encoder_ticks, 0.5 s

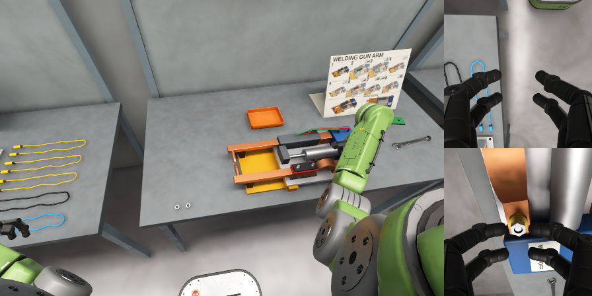R joints 40 28 10 69 128 125 100, 467 -571 98, -2 -17 -99, 99 -11 0, 25, tips 19 -21 131, 18 20 130, -18 20 130, -18 -20 130. L joints 57 -19 80 53 62 -150 5, 303 534 183, 0 0 -100, -100 0 0, 45, tips 18 31 147, 18 -30 147, -18 -30 147, -18 30 147. Torso joints 802. Base. Head -9 54. Camera 105 -11 807, 57 -9 -81, -15 -99 0
2506,2361,2162,2829,3500,3474,3189,25,19,-21,131,18,20,130,-18,20,130,-18,-20,130,2693,1827,2957,2653,2751,342,2107,45,18,31,147,18,-30,147,-18,-30,147,-18,30,147,802,0,0,2048,1949,2666

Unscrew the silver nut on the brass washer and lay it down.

2502,2427,2121,2774,3414,3581,3682,13,19,-15,130,18,14,130,-18,13,130,-18,-14,130,2693,1827,2957,2653,2751,342,2107,45,18,31,147,18,-31,147,-18,-31,147,-18,31,147,802,0,0,2048,1950,2666
